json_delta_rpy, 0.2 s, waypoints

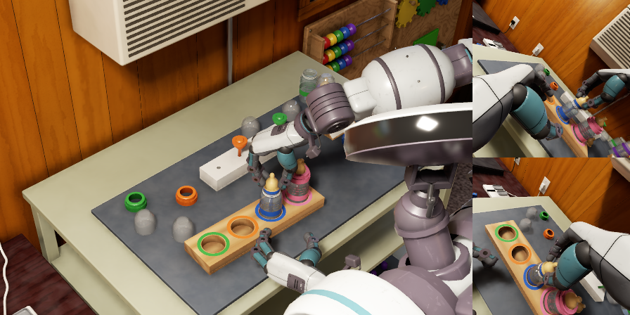R 634 -197 140, 0 -3 -100, 90 43 -1, 25, tips 21 32 154, 30 78 155, 6 77 155. L 513 -131 91, 70 -68 -23, -69 -72 0, 69, tips 21 -13 153, 30 -102 155, 6 -102 155. Base. Camera -217 691 1269, 56 -51 -66, -67 -74 1

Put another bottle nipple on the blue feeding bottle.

{"right": {"position": {"x": 0.0, "y": 0.0, "z": 2.0}, "rotation": {"roll": 0.0, "pitch": 0.1, "yaw": -0.5}, "grip": 0.33, "thumb": {"thumb_x": 0.0, "thumb_y": -7.0, "thumb_z": 0.0}, "index": {"index_x": 0.0, "index_y": 9.0, "index_z": 0.0}, "middle": {"middle_x": 0.0, "middle_y": 10.0, "middle_z": 0.0}}, "left": {"thumb": {"thumb_x": 0.2, "thumb_y": 0.0, "thumb_z": 0.0}, "index": {"index_x": -0.1, "index_y": 0.3, "index_z": 0.3}, "middle": {"middle_x": 0.0, "middle_y": -0.3, "middle_z": 0.1}}, "base": {"forward": 0.2, "left": 0.7, "turn_left": -0.1}}
